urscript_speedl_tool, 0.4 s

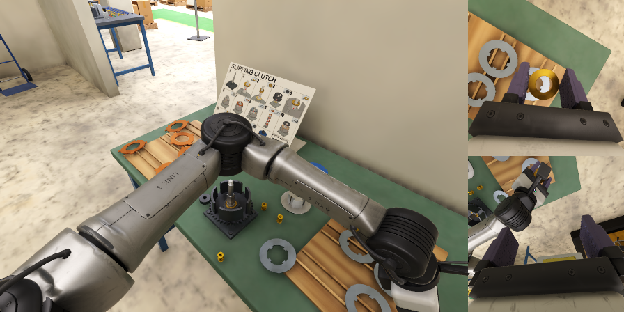R 320 181 109, 0 100 0, 51 0 -86, 94. L 331 460 131, 49 84 -25, -47 2 -88, 47. Base. Camera 617, 0 65 76, 100 0 0

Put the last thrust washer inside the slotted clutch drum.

speedl(in_tool([0.000, 0.000, 0.000, 0.00, 0.00, 0.00]), a=5) # right
rq_move(0) # right
speedl(in_tool([-0.110, -0.048, -0.187, 0.09, 0.10, -0.14]), a=5) # left
rq_move(157) # left
set_base([0.000, 0.000, 0.000])
